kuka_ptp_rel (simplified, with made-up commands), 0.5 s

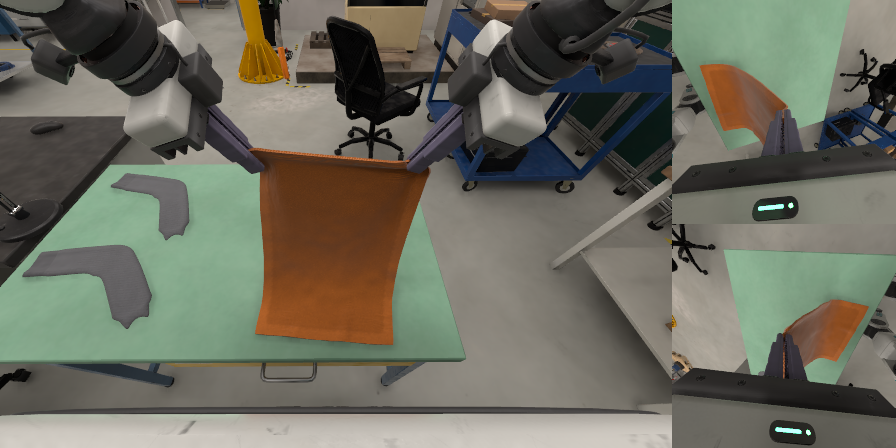R joints 114 50 -92 117 -82 75 -18, 461 -128 465, 34 28 -90, -94 10 -32, 4. L joints 121 50 -101 118 102 -70 161, 459 128 465, 34 -28 -90, 94 10 32, 3. Torso joints 396. Base. Head 0 52. Camera 146 0 705, 62 0 -78, 0 -100 0

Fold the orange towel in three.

R: PTP_REL {A1 -7.67, A2 -3.53, A3 -3.69, A4 -8.33, A5 -7.89, A6 -6.98, A7 -4.65}
R: GRIP(4.2)
L: PTP_REL {A1 -7.14, A2 -3.84, A3 -5.00, A4 -7.85, A5 -7.53, A6 8.28, A7 -3.49}
L: GRIP(0.0)
SET_torso({t1 -0.8})
